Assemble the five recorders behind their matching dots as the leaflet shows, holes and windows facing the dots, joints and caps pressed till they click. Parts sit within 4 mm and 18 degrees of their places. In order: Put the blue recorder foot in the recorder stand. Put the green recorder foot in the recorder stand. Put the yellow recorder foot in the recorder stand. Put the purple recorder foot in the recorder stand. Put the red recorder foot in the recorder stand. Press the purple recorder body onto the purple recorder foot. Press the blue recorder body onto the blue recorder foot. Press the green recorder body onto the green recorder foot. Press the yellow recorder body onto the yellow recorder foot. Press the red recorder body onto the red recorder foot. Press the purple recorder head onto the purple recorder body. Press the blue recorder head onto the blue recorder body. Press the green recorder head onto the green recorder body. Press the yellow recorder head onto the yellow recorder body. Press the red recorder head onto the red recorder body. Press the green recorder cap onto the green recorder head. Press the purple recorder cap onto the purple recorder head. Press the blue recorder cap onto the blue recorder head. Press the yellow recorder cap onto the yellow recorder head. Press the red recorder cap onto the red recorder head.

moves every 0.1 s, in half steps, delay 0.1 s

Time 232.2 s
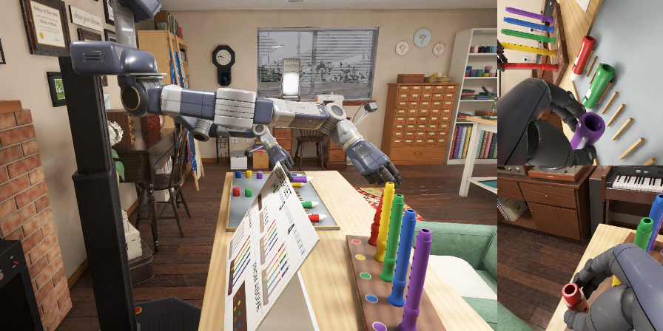C516 R597566442565575512511507401017t515530625i523561625m506562624r490543556l478542551e492515429 L542598541557582495499507600022t515472624i524435625m506435626r490457556l478458551e446558603

R473502507498500483500
R489500505
R497498503
hold
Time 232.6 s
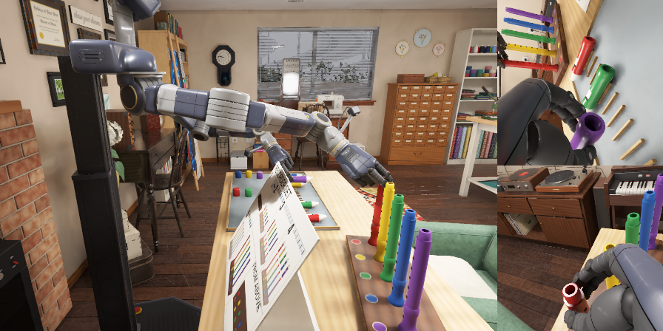C516 R593567443572569511512504401016t515530625i523561625m506562624r490543556l478542551e488516424 L542598541557582495499507600022t515472624i524435625m506435626r490457556l478458551e446557603

R496498501t500526491i499490496m500486494
R490502501499500496500t501529489i499488495m500485493
R484506504497500491500t501530488
R489510503
